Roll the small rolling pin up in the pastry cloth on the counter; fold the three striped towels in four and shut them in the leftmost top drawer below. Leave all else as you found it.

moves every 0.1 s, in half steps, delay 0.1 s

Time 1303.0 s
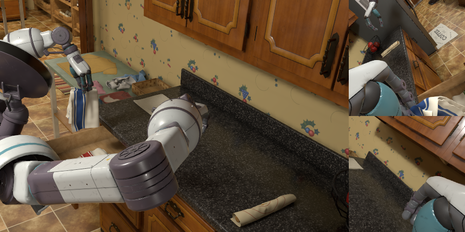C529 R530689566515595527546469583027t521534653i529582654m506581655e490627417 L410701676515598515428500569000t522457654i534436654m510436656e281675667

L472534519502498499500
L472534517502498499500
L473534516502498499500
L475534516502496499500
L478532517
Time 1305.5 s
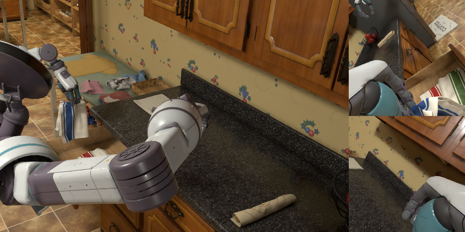C529 R530689566515595527546469583027t521534653i529582654m506581655e489627417 L394724688517597519425500566000t522457654i534436654m510436656e267693657

hold
hold
hold
hold
hold
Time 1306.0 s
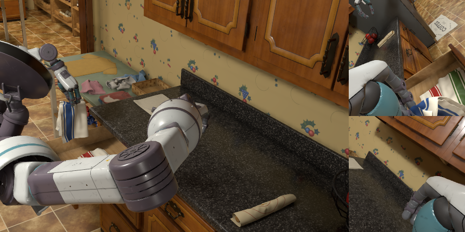C529 R530689566515595527546469583027t521534653i529582654m506581655e489627417 L394724688517597519425500566000t522457654i534436654m510436656e267693657

hold
hold
hold
hold
hold
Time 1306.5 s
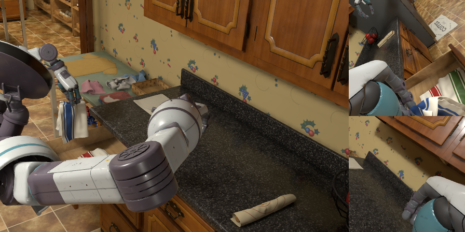C529 R530689566515595527546469583027t521534653i529582654m506581655e489627417 L394724688517597519425500566000t522457654i534436654m510436656e267693657

hold
hold
hold
hold
hold
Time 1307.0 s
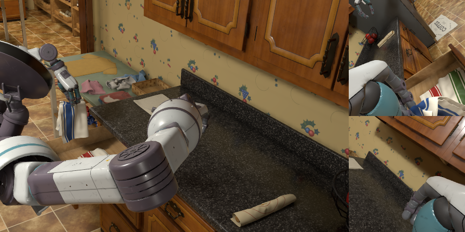C529 R530689566515595527546469583027t521534653i529582654m506581655e489627417 L394724688517597519425500566000t522457654i534436654m510436656e267693657

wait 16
L496506501
L493514504
L491518505
L491520505
L491520505
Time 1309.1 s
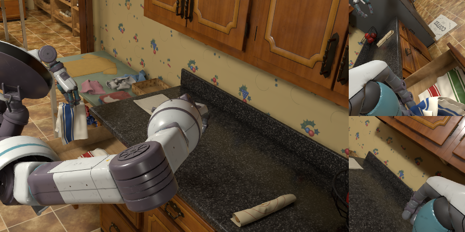C529 R530689566515595527546469583027t521534653i529582654m506581655e489627417 L392727688517597519425500566000t522457654i534436654m510436656e266694657

L491522505
L493522504
L492524502
L492524502
L492526502
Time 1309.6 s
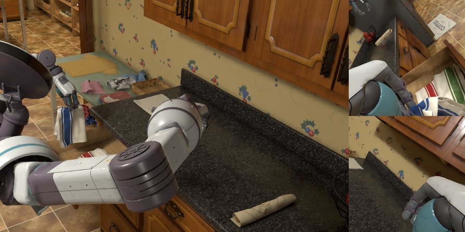C529 R530689566515595527546469583027t521534653i529582654m506581655e489627417 L390733689517597519425500566000t522457654i534436654m510436656e264696655

L493528504
L495530504
L496530501
L498530501
L498530501
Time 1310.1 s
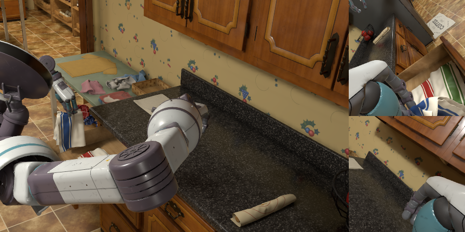C529 R530689566515595527546469583027t521534653i529582654m506581655e489627417 L389740690517597519425500566000t522457654i534436654m510436656e263698654

L500532500
L499534498
L501534498
L503532495
L506528492
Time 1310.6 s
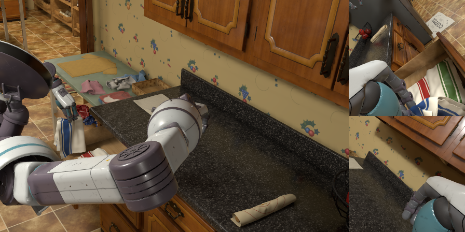C529 R530689566515595527546469583027t521534653i529582654m506581655e489627417 L389749690517597519424500566000t522457654i534436654m510436656e262699653

L508528485
L513526482
L515524481
L513524482e503492503
L513524482e503492503
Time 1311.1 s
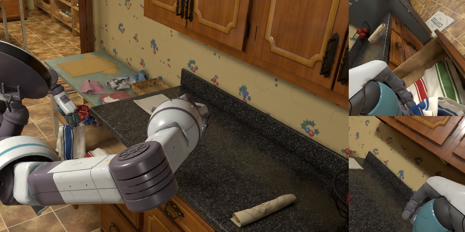C529 R530689565515595527546469583027t521534653i529582654m506581655e489627417 L391755686516597519425500566000t522457654i534436654m510436656e263699654

L513522482e504488505
L513522480e504492505
L513522480
L515520481
L513520482
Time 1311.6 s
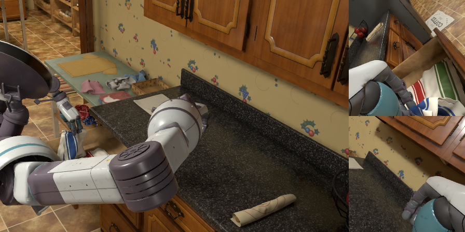C529 R530689566515595527546469583027t521534653i529582654m506581655e489627417 L395762681516597519424500566000t522457654i534436654m510436656e264696655

L512520484
L512520484502502499500
L512518484502502501500
L511518482
L510516485
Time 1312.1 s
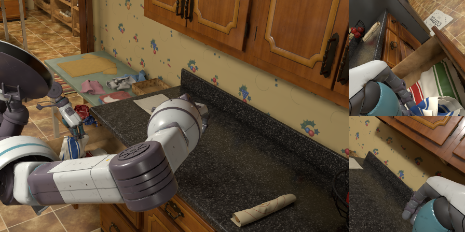C529 R530689566515595527546469583027t521534653i529582654m506581655e489627417 L399767677516597520425499566000t522457654i534436654m510436656e266694657

L508516485501502502500
L509514487
L511514486
L509514489
L507512490502500499500
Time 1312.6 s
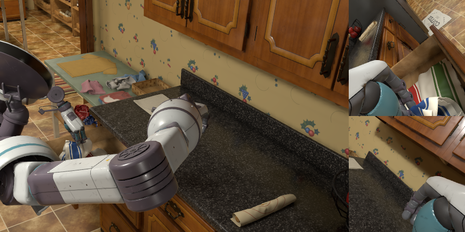C529 R530689566515595527546469583027t521534653i529582654m506581655e489627417 L401770673515597520426498567000t522457654i534436654m510436656e269692660

hold
L501502498
hold
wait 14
L500500500501500502500
hold
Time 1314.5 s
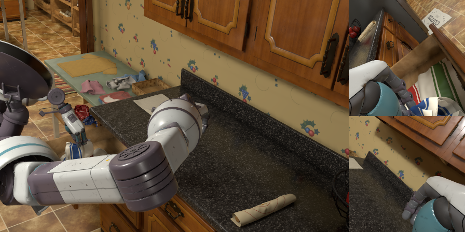C529 R530689566515595527546469583027t521534653i529582654m506581655e489627417 L402772672515597521426497567000t522457654i534436654m510436656e270692660

hold
hold
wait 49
L505502494
L509504489500502500500
L513506486
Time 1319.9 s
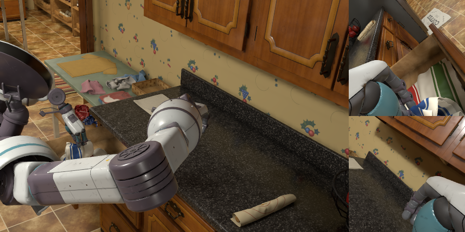C529 R530689566515595527546469583027t521534653i529582654m506581655e489627417 L402772671514597521426497567000t522457654i534436654m510436656e270691661

L513508486499502502500
L512508484499502502500
L514508483
L513510482500502500500
L515510481501504502500
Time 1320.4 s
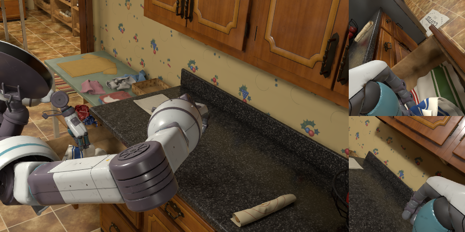C529 R530689566515595527546469583027t521534653i529582654m506581655e489627417 L406774667514597520427496568000t522457654i534436654m510436656e275688664

L517510480
L517510480501502502500
L515512479501502502500
L515512481501504502500
L515512481
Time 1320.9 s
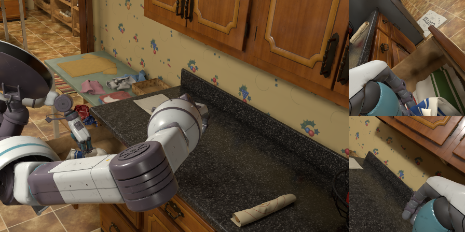C529 R530689566515595527546469583027t521534653i529582654m506581655e489627417 L410777662512597521429494570000t522457654i534436654m510436656e281684668

L514512483501502502500
L512510484501502504500
L513510486
L513508486501502502500
L509508489
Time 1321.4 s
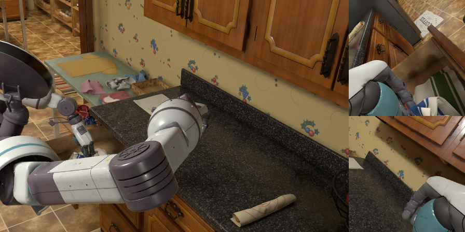C529 R530689566515595527546469583027t521534653i529582654m506581655e489627417 L413780658510597521430492571000t522457654i534436654m510436656e288680672

L505504494
hold
L500500500
hold
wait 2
L503504495502502501500
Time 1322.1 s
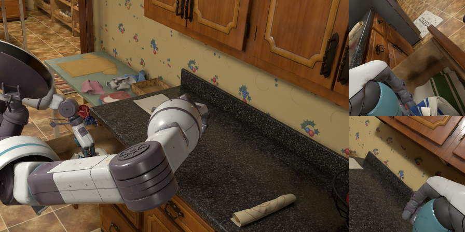C529 R530689566515595527546469583027t521534653i529582654m506581655e489627417 L414781657510597521431492571000t522457654i534436654m510436656e291679673

L508510491504502505500
L511514488506500507500
L513516486507500508500
L510518485507502508500
L512518484507502508500
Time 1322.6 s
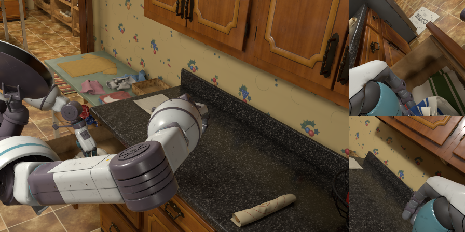C529 R530689566515595527546469583027t521534653i529582654m506581655e489627417 L416784655505597525432485571000t522457654i534436654m510436656e298676675

L512518484509502508500
L514518483509502510500
L513520486509502510500
L511520486509502510500
L509520489509502508500
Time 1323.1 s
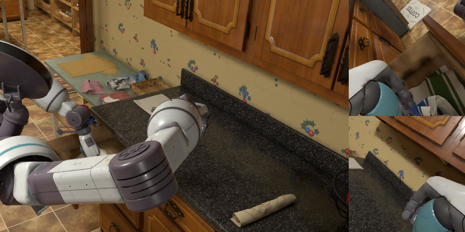C529 R530689565515595527546469583027t521534653i529582654m506581655e489627417 L419789651498595532435474571000t522457654i534436654m510436656e312670679

L509518489508502506500
L507516490506500507500
L506512492506500505500
L505506496
L501502498
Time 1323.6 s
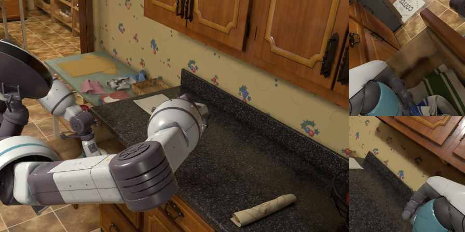C529 R530689566515595527546469583027t521534653i529582654m506581655e489627417 L421793649493592538437466570000t522457654i534436654m510436656e324668681

hold
hold
hold
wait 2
L500498500
L502496499t503470488i495515493m497512493
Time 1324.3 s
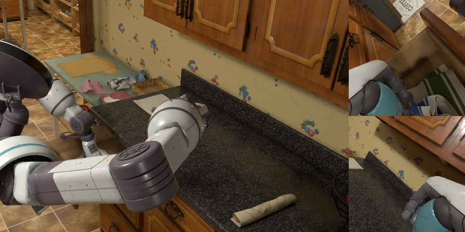C529 R530689566515595527546469583027t521534653i529582654m506581655e489627417 L421793649493592538437466570000t522457654i534436654m510436656e325668681

L501496498t501483495i496505497m497503496
L503496497t500499499i498492500m497490499
Lt501507500i500486501m498487499
Lt501513500i500482500m498483499
Lt500514500i500485500m499486500
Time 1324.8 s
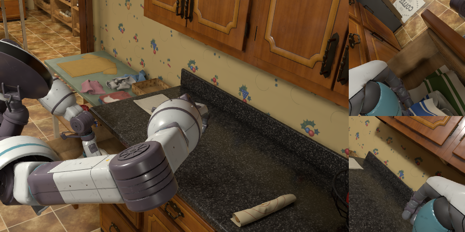C529 R530689565515595527546469583027t521534653i529582654m506581655e489627417 L421792649493592538437466570008t521456653i530429654m506428654e325668681

Lt500507500i500493500m500492500
hold
Li500501500
Li500501500
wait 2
L500486500498500499500
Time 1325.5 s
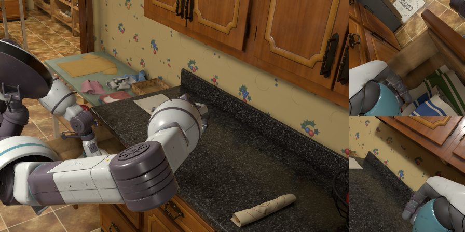C529 R530689566515595527546469583027t521534653i529582654m506581655e489627417 L421792649493592538437466570033t521469653i530416654m506416654e325668681

L500472500493500498500e472500496
L498462501491500496500
L499462502491500496500t500499500i500501500m500501500
L497466503489498497500t500496499i500502500
L497470505488498495500t500499500i500501500
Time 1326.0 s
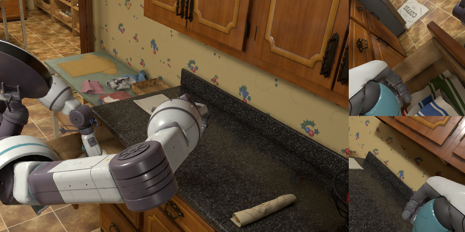C529 R530689566515595527546469583027t521534653i529582654m506581655e490627417 L421785648496595532436473572032t522468653i530416654m506416654e318668680

L487476506483500492500t500497500i500503500m500503500
L476478511481500491500t500493499i500504499m500502500
L461482516478500490500t500500501i500501500m500500501
L453484518478500490500t500499500i500502500m500502500
L453490516481500491500t500498500i500503500m500505500
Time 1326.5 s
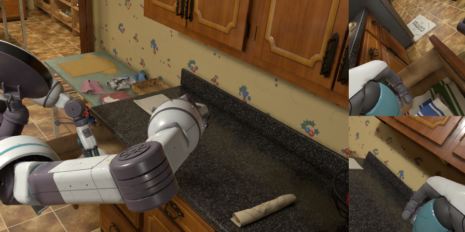C529 R530689566515595527546469583027t521534653i529582654m506581655e490627417 L415779650503599517434489575025t521464653i530420654m506418655e301673676

L457496517481500491500t500495500i500504500
L463504515481502493500i500504500m500505500
L468512513484502494500t500497500i500503500m500505500
L474518510486502496500t500496500i500504500m500505500
L478522509487502498500t500496500i500504500m500505500
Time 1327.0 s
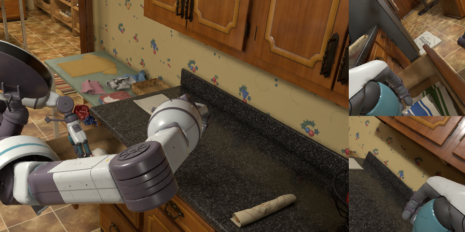C529 R530689565515595527546469583027t521534653i529582654m506581655e489627417 L406779653511599501435506576014t522459653i530425654m506426654e284683669

L487514506493502498500t500496500i500504500
Lt500497499i500501500m500501500
L500500500500500500500t501488496i500507497m500504498
Lt499499500i500501500m500501500
Lt500495499i500503499m500502499
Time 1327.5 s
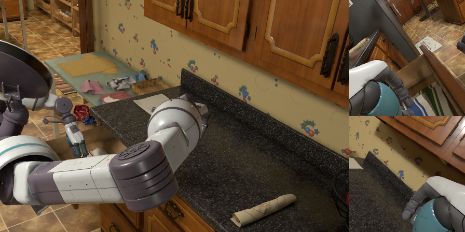C529 R530689565515595527546469583027t521534653i529582654m506581655e489627417 L404781654512599496436511576000t522450651i530432653m506431653e282684668

L500502500t501490497i500507498m500503499
L500506500t500503501i500498501m500499501
L500510500t500502501i500498501m500499501
L502512501t499506502i500497501m500497501
L502512501i500499501
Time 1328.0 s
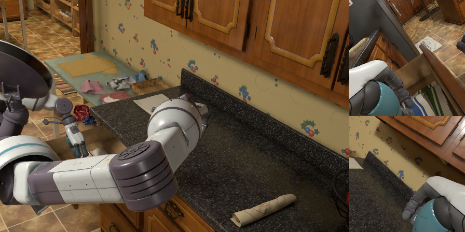C529 R530689566515595527546469583027t521534653i529582654m506581655e489627417 L404783654512599496436511576000t522451652i530431654m506431654e283684669

L504510501
L504510501
L504510501t500501500
L502512499
L502512499
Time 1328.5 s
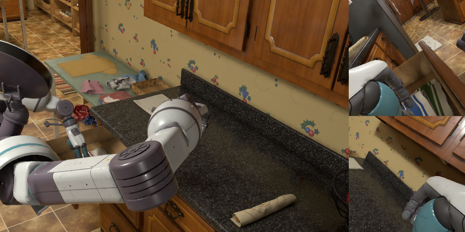C529 R530689566515595527546469583027t521534653i529582654m506581655e489627417 L405786654512599496436511576004t521454653i530430655m506430654e285683670

L504512499
L506512500
L506512500
L504510499
L504510499
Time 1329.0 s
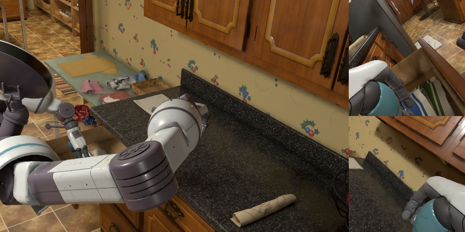C529 R530689566515595527546469583027t521534653i529582654m506581655e489627417 L406789654512599496436511576004t521454653i530430655m506430654e289682672

L504510499
L505510496
L507508494
L507508494
L506506492
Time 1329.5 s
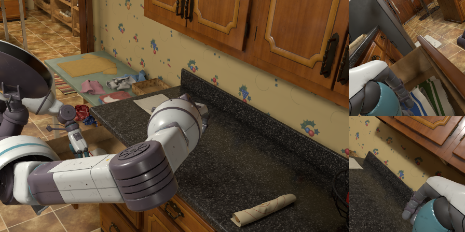C529 R530689566515595527546469583027t521534653i529582654m506581655e489627417 L407791653512599496436511576004t521454653i530430655m506430654e291682673

L508504491
L508504491
L508504491
L507504490
L508502491
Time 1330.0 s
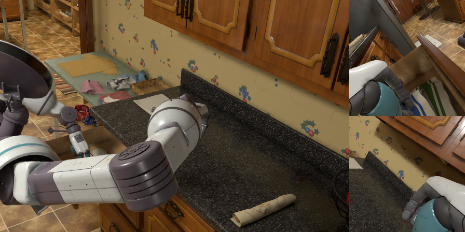C529 R530689566515595527546469583027t521534653i529582654m506581655e489627417 L409792651512599496436511576004t521454653i530430655m506430654e294681674

L506502492
L506502492
L507502490
L507502490
L507502490
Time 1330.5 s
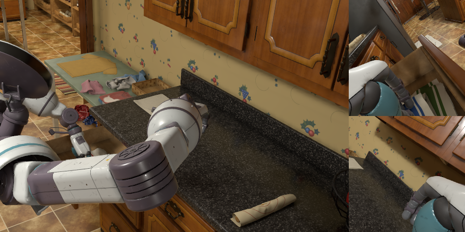C529 R530689566515595527546469583027t521534653i529582654m506581655e489627417 L411793649512599496436511576004t521454653i530430655m506430654e297680675

L508502491
L508502491
L507500490
L505500490498500499500
L505502490
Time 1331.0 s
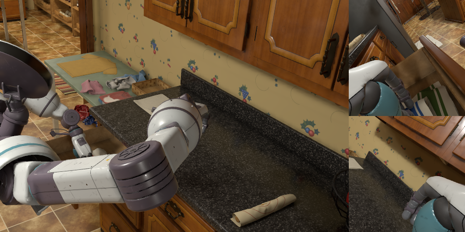C529 R530689566515595527546469583027t521534653i529582654m506581655e489627417 L413793646512599496436511576004t521454653i530430655m506430654e300680676

L505502490
L507500490
L508500491
L508502491499500498500
L508502491
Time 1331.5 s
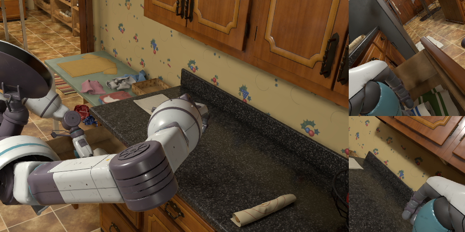C529 R530689565515595527546469583027t521534653i529582654m506581655e489627417 L415794644512599495436512576004t521454653i530430655m506430654e302679677

L507502490
L507500490498500499500
L505500490
L506500492
L508500491
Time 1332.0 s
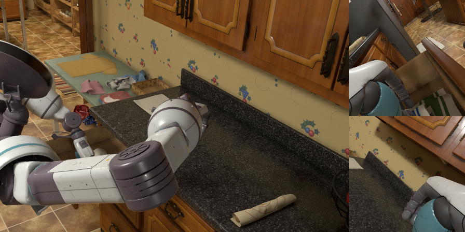C529 R530689566515595527546469583027t521534653i529582654m506581655e489627417 L416794641513599494436513576005t521454653i530430655m506430654e304680678

L507500490
L507500490499500498500
hold
L501500498
hold
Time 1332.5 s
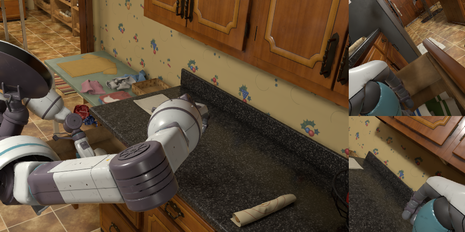C529 R530689565515595527546469583027t521534653i529582654m506581655e489627417 L418794639514599494436514576005t521454653i530430655m506430654e306679678

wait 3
L500486500
L500472500
L500462500
L499458502
L499454502
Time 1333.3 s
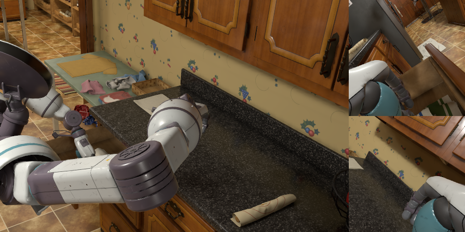C529 R530689566515595527546469583027t521534653i529582654m506581655e489627417 L418789639514599494436514576005t521454653i530430655m506430654e303678677

L499452502t500501500i500499500m500498500
L497452503498494501500
L493450506498490501500t500502500i500498500
L487448506498488499500t500502500i500498500m500498500
L486446508499488498500
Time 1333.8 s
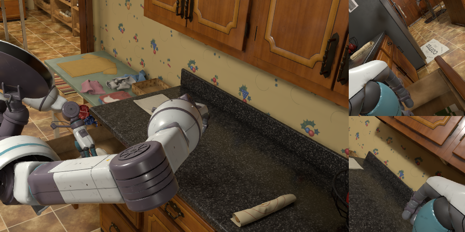C529 R530689566515595527546469583027t521534653i529582654m506581655e490627417 L417777640514599494433515573007t521455653i530429655m506428654e295677674

L482448509499488498500t500503500i500497500m500498500
L479448512500488500500t500502500i500498500
L473450514498486501500t500503500i500497500m500497500
L471452515498488499500i500499500m500498500
L469456515498488499500t501503500i500497500m500497500
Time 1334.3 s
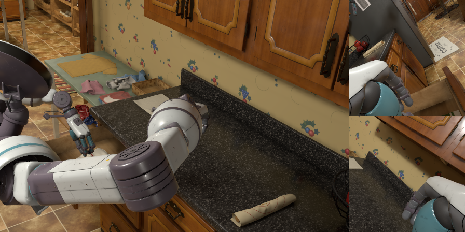C529 R530689565515595527546469583027t521534653i529582654m506581655e489627417 L412763643516599495426516565013t521459653i530425655m506425654e278685666

L469458515500490500500t501501500i500498500m500499500
L471462515500490500500t500502500i500497500m500498500e456540463
L471466515498490501500e463536465
L472470512498492501500t500502500m500498500e466530468
L476474511500494500500i500499500
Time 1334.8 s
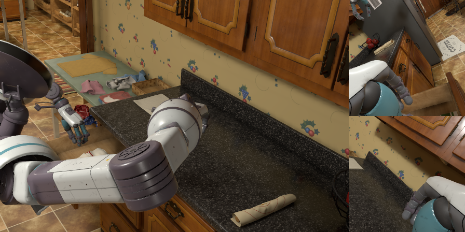C529 R530689565515595527546469583027t521534653i529582654m506581655e489627417 L405753646518598495421517558019t521461653i530422655m506423654e264698655

L485486506500496500500
L495494504
hold
hold
hold
